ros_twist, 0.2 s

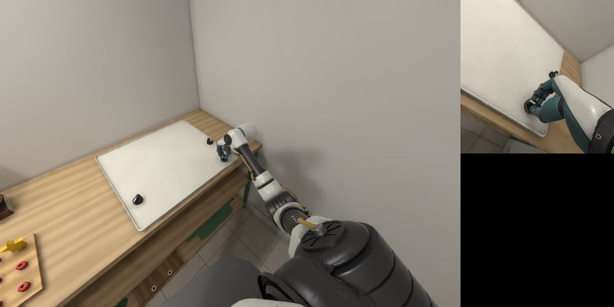R 559 -374 33, 0 0 -100, 97 23 0, 6, tips 15 37 124, 24 59 125, 6 58 126, -10 40 61, -21 41 54. Base. Head -36 41. Camera 91 -53 611, 57 -43 -70, -58 -81 4

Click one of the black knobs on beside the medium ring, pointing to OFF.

twist: {linear: {x: 0.001, y: -0.002, z: 0.102}, angular: {x: 0.01, y: 0.01, z: -0.17}}
gripper: {position: 0.000}
thumb: {thumb_x: 0.000, thumb_y: 0.000, thumb_z: 0.000}
index: {index_x: 0.000, index_y: 0.000, index_z: 0.000}
middle: {middle_x: 0.000, middle_y: 0.000, middle_z: 0.000}
ring: {ring_x: 0.000, ring_y: 0.000, ring_z: -0.007}
little: {little_x: -0.002, little_y: 0.000, little_z: -0.005}
cmd_vel: {linear: {x: 0.000, y: 0.000}, angular: {z: 0.00}}
head: {pan: 0.00, tilt: 0.00}
